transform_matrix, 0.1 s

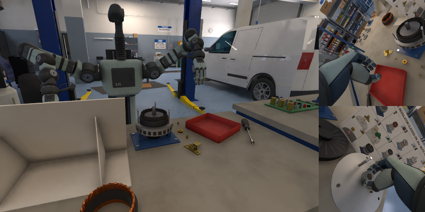R 489 -312 105, 1 0 -100, 99 12 1, 26, tips 13 19 104, 20 58 106, 4 57 105, -8 36 47. L 505 309 241, 0 -1 -100, -97 26 -1, 21, tips 13 -23 104, 18 -57 105, 4 -56 105, -11 -56 102. Base. Camera 1184 -107 384, -90 30 -33, 31 95 1
right matrix: -0.115 0.993 0.012 0.489 0.993 0.115 0.003 -0.312 0.002 0.012 -1.000 0.105; gripper: 0.026; thumb: 0.013 0.019 0.104; index: 0.020 0.058 0.106; middle: 0.004 0.057 0.105; ring: -0.008 0.036 0.047
left matrix: -0.257 -0.966 0.004 0.505 -0.966 0.257 -0.015 0.309 0.013 -0.008 -1.000 0.241; gripper: 0.021; thumb: 0.013 -0.023 0.104; index: 0.018 -0.057 0.105; middle: 0.004 -0.056 0.105; ring: -0.011 -0.056 0.102
base: 0.000 0.000 0.000

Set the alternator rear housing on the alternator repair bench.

right matrix: -0.098 0.995 0.006 0.481 0.995 0.098 -0.004 -0.357 -0.005 0.006 -1.000 0.081; gripper: 0.011; thumb: 0.015 0.041 0.098; index: 0.019 0.046 0.102; middle: 0.005 0.047 0.101
left matrix: -0.257 -0.966 0.004 0.504 -0.966 0.257 -0.015 0.308 0.014 -0.008 -1.000 0.241; index: 0.018 -0.056 0.105; middle: 0.003 -0.056 0.105; ring: -0.010 -0.056 0.102
